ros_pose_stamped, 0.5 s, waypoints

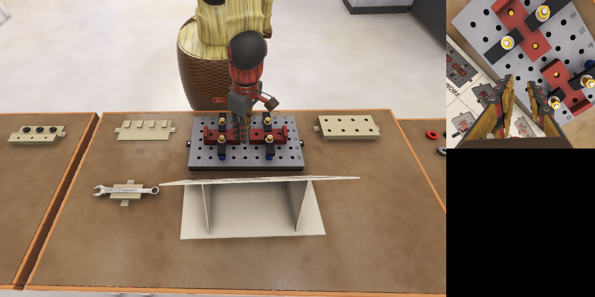R 489 92 143, 0 0 -100, -81 58 0, 22. Base. Camera 958 61 709, -59 -4 -81, -2 100 -4
pose: {position: {x: 0.4888, y: 0.0923, z: 0.1430}, orientation: {x: -0.457, y: 0.890, z: 0.001, w: 0.003}}
gripper: {position: 0.0223}
base: {forward: 0.0000, left: 0.0000, turn_left: 0.000}

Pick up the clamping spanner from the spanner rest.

pose: {position: {x: 0.5457, y: -0.0952, z: 0.1421}, orientation: {x: -0.584, y: 0.812, z: -0.004, w: -0.001}}
base: {forward: 0.0000, left: 0.0001, turn_left: 0.000}
